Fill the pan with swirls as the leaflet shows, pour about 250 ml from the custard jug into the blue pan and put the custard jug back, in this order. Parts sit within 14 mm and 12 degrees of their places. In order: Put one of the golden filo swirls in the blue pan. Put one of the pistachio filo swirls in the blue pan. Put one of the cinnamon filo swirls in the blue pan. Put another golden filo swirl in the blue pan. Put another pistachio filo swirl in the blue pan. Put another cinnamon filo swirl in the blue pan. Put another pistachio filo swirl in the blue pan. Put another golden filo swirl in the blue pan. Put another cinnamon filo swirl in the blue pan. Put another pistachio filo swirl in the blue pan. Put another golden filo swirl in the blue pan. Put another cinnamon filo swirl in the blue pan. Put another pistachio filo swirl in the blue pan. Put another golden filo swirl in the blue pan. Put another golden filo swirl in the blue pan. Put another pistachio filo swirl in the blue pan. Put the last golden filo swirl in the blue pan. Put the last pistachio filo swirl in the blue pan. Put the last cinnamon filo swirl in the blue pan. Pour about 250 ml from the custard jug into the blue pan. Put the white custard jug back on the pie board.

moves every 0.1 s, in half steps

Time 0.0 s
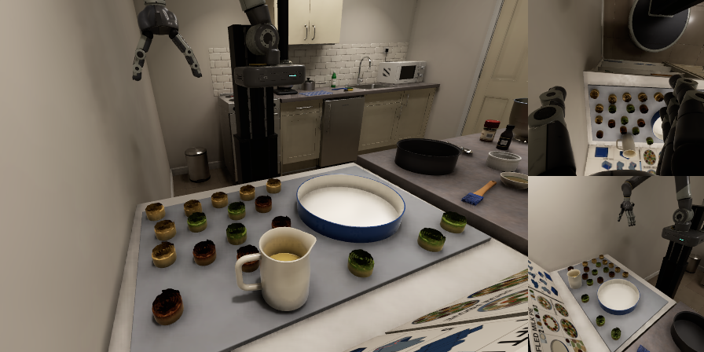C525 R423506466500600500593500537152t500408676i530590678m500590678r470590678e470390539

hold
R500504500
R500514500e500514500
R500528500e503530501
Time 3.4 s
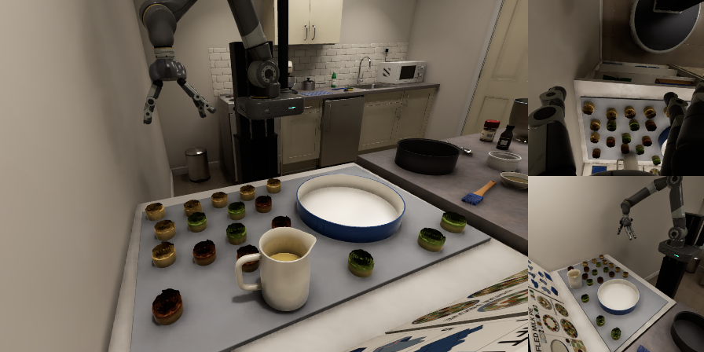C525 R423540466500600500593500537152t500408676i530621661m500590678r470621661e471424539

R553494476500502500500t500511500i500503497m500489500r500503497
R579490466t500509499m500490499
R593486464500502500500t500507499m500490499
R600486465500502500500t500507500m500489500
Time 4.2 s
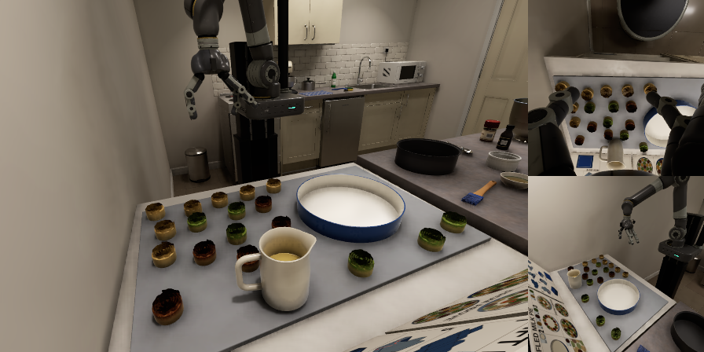C525 R463535454499600500594501533105t500430676i530624657m500558678r470625657e485421539

R608486488500502500500t500508499m500488500
R606486495t500509500m500488500
R607486502501502497500t500509500m500488500
R609486507501504497500t500510500m500495500
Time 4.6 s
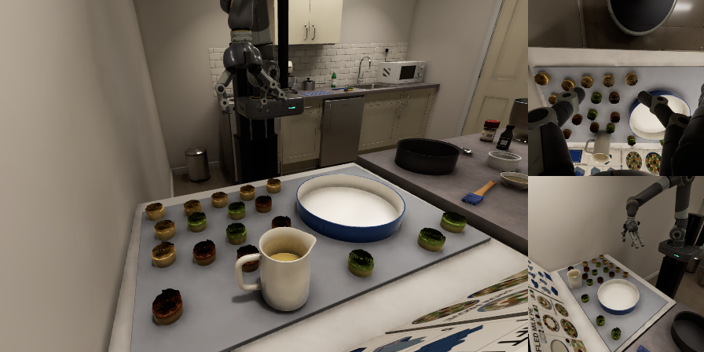C525 R487532453499600500595501531081t500439676i530624657m500544678r470624657e493420542

R607486512t500510500m500495500
R605486518499502498500t500510500
R595488520t500511500m500498500
R574490517t500502500m500498500
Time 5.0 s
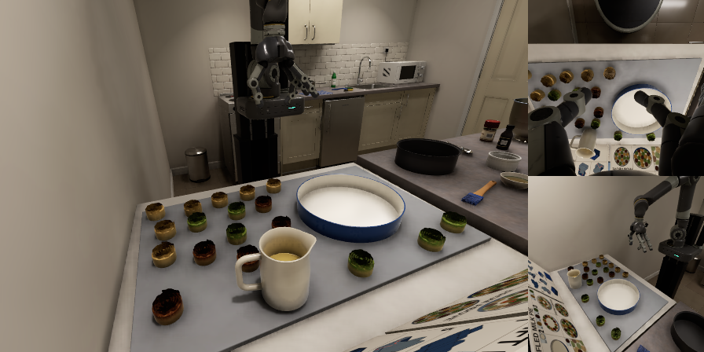C525 R510529456499600500596501529066t500451676i530624657m500540678r470625657e499419546

R546494511501502497500t500509499i500497503m500484497r500497503
R519498505t500505500i500501500m500499500r500501500
Rt500505500m500503501
R500500500i500501499m500508501r500501499
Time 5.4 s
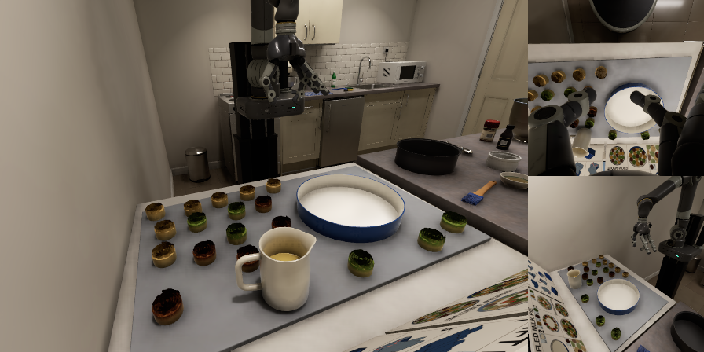C525 R517528458500600500596500528053t500457676i530625657m500533677r470625657e501419547

hold
Rt500501500 B500500499
Ri500502498r500502498 B500500493
B500500483
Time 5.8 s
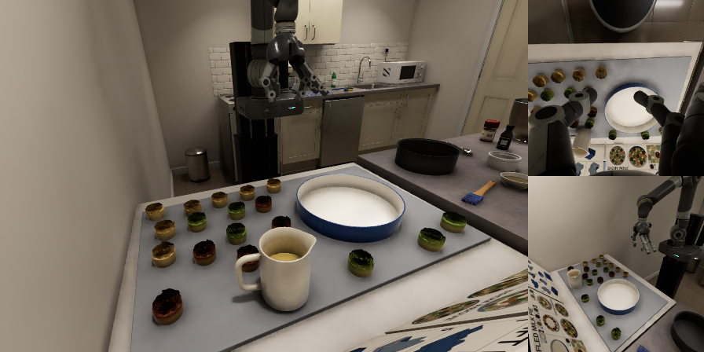C525 R516528458500600500596500528058t500458676i530623659m500539678r470623659e500419547

B500500472
R497500499 B500500463
B500500455
B500500447
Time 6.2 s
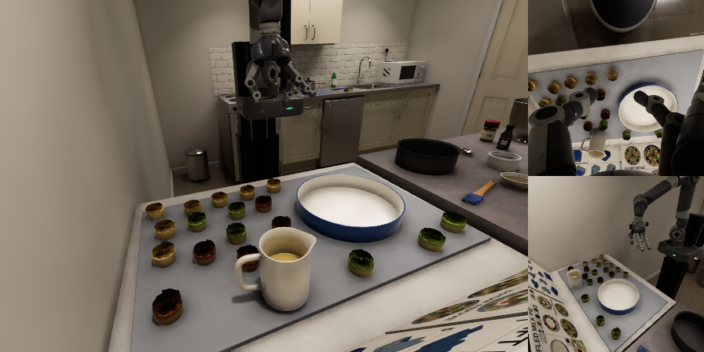C525 R503528456500600500599500517058t500458676i530623659m500539678r470623659e498419546

B500500440
R497500499 B500500434
B500500429
B500500425
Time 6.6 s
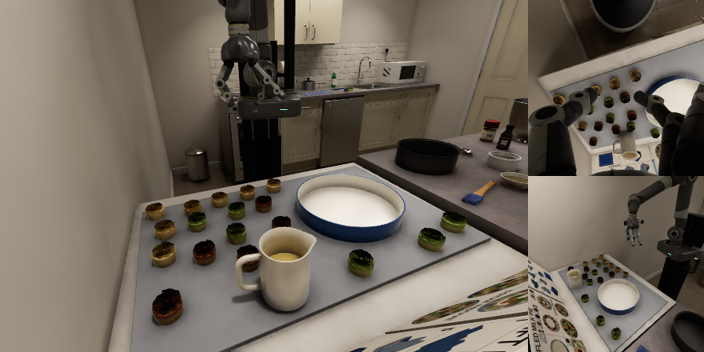C525 R480528456500600500600500497058t500458676i530623659m500539678r470623659e493419546

B500500423
B500500422
B500500422
B500500423
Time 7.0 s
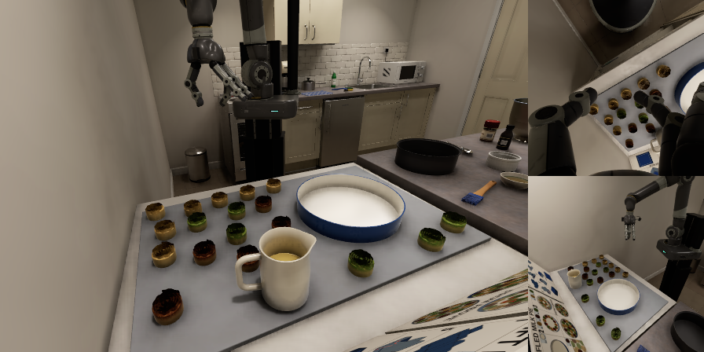C525 R453528463500600500596499473058t500458676i530623659m500539678r470623659e487419547

B500500426
B500500430
B500500435
B500500441
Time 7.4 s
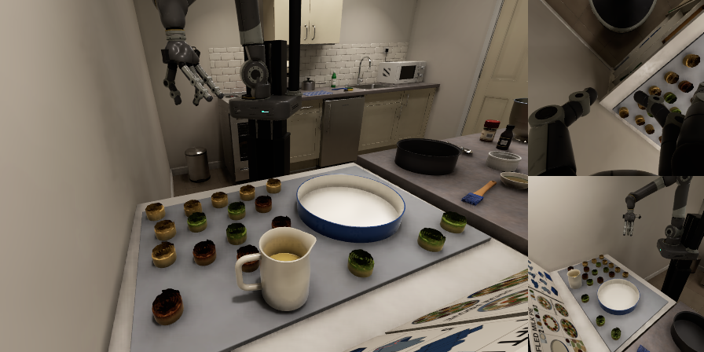C525 R430528475501600500588499453058t500458676i530623659m500539678r470623659e482419549

B500500448
B500500456
R502498499 B500500465
B500500474
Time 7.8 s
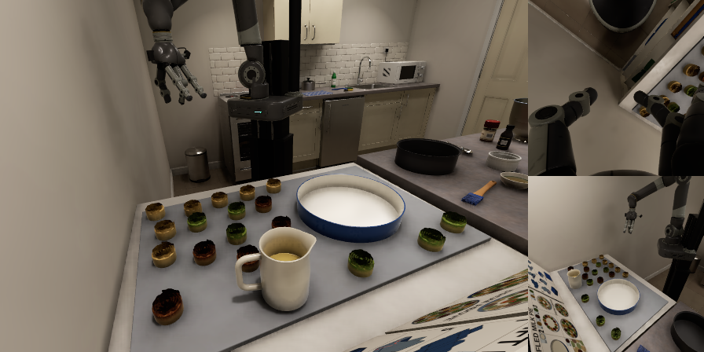C525 R417528484501600500581499441058t500458676i530623659m500539678r470623659e479419551

R502500499 B500500484
R502500499 B500500495
B503500508
B507500522
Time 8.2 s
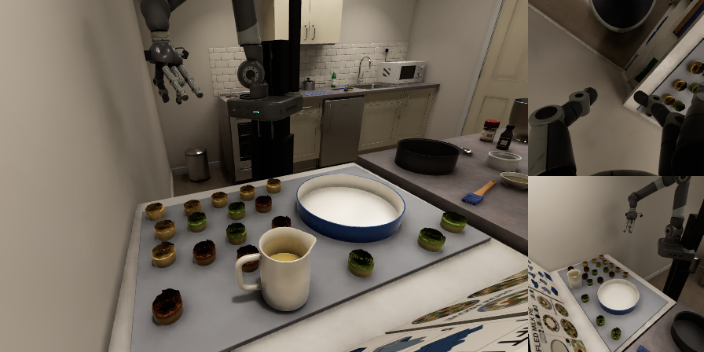C525 R416528486500600499579499439058t500458676i530623659m500539678r470623659e478419550

B511500536
R501502497 B515501549
B519501560
R503500497 B521501565
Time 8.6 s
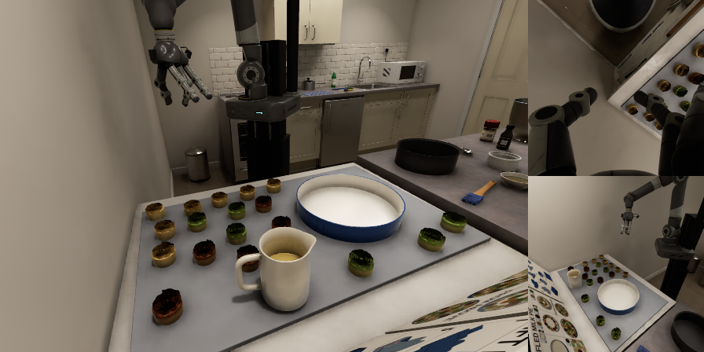C525 R426528470500600500587499451058t500458676i530623659m500539678r470623659e478419543

B522501569
B523501570
B522501567
B519501561
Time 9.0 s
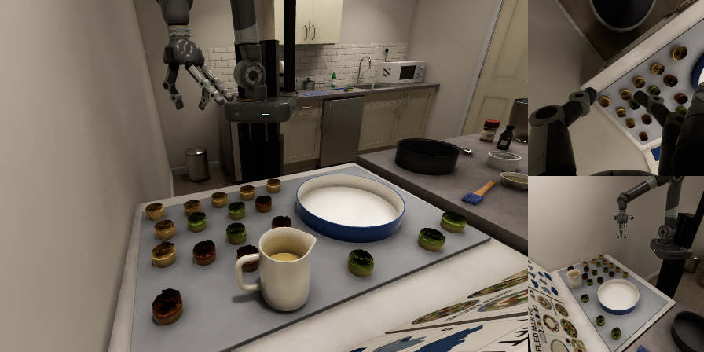C525 R444528448500600500596500471058t500458676i530623659m500539678r470623659e480419531

B516501552
B513501540
R498500501 B509500525
B504500510
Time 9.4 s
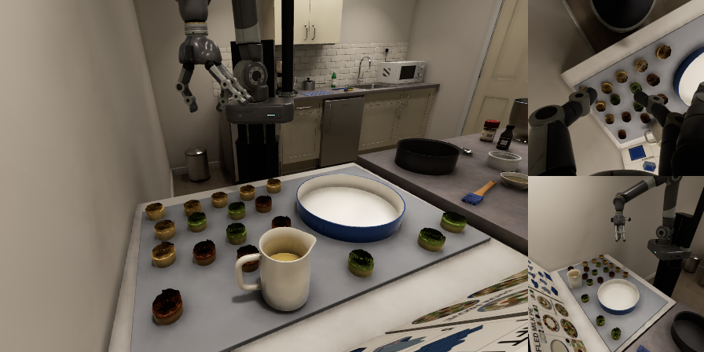C525 R457528438500600500599500483058t500458676i530623659m500539678r470623659e482419525

R496498502500500500500
R497498503
hold
hold
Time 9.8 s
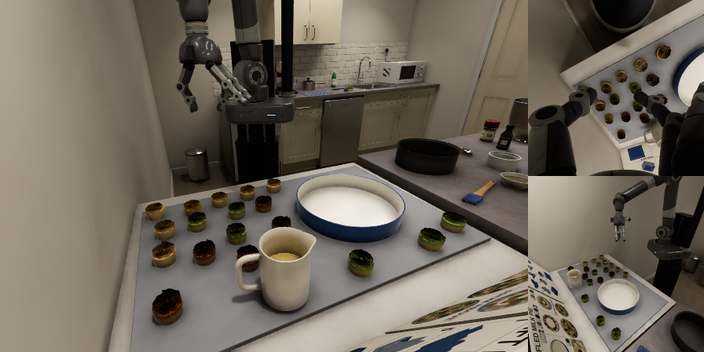C525 R457528438500600500599500483058t500458676i530623659m500539678r470623659e482419525

hold
hold
R510518498500508500500
R524540495500516500500
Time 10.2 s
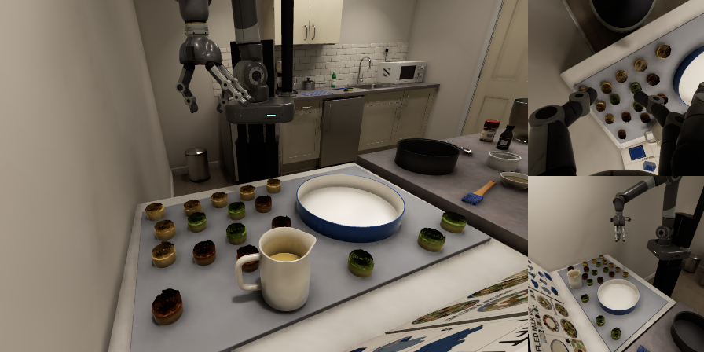C525 R458530438500600500598500481058t500458676i530623659m500539678r470623659e481419524

R535564490499524498500
R543580489499530498500
R549588488499534498500
R551590488497536499500
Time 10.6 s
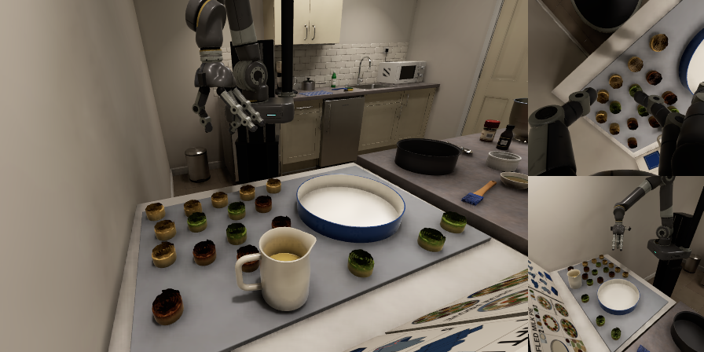C525 R467546436501600501591499459058t500458676i530623659m500539678r470623659e472421516

R551590488497534499500
R551590488497534497500
R549590488497534497500
R546592490496532500500
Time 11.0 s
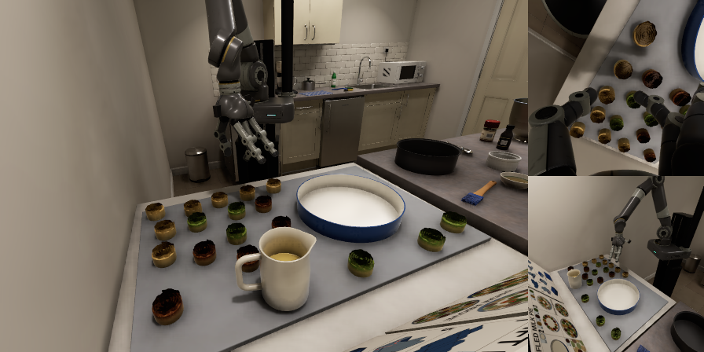C525 R478567433502600499577498436058t500458676i530623659m500539678r470623659e464427501

R534596493496522500500
R520594496497512499500
R508578499
R500556500
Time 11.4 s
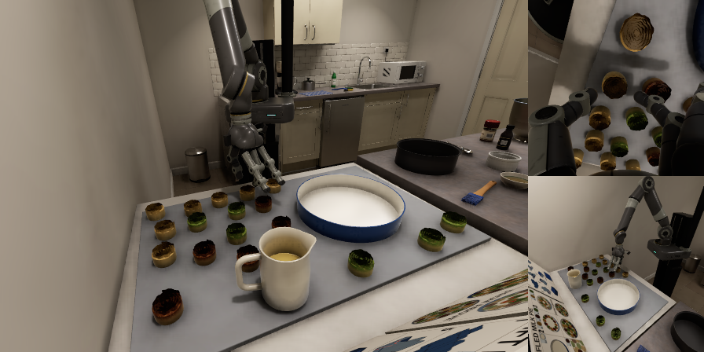C525 R483587432503600498569497428058t500458676i530623659m500539678r470623659e463435484

R498528501498500501500
hold
hold
hold
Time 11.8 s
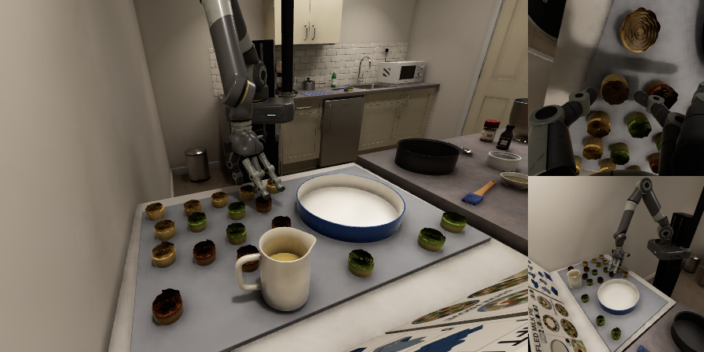C525 R483590432502600498569497427058t500458676i530623659m500539678r470623659e463437481

R498514501t500504500i500502498m500496500r500502498
R496526502t500505500m500495500
R498518501t500505500m500495500
Rt500505500m500495500
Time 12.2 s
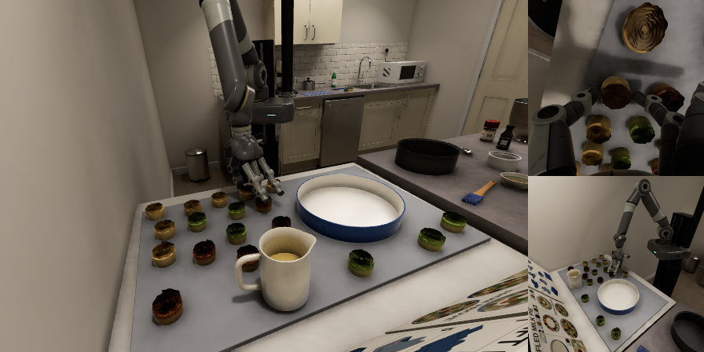C525 R483594432502600498569497428051t500462676i530622660m500536678r470622660e463439479

R500496500t500502500m500498500
R500492500t500502499i500500499m500496499r500500499
R500476500t500503499i500499501m500495499r500499501
R502456499i500498501r500498501
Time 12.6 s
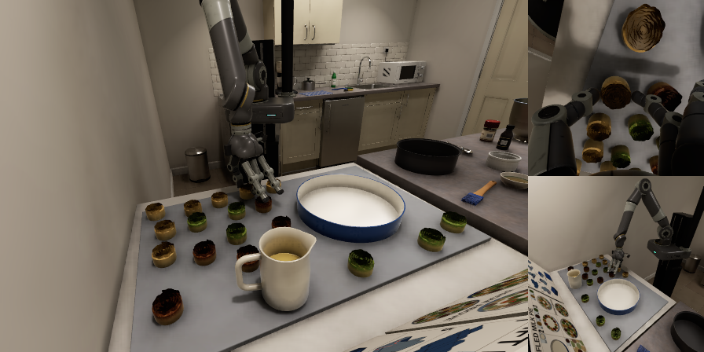C525 R483591432502600498569497428049t500463676i530619662m500535678r470619662e463437481

R513432490
R528422478e507472545
R552442459i500495503r500495503e513490512
R572470443
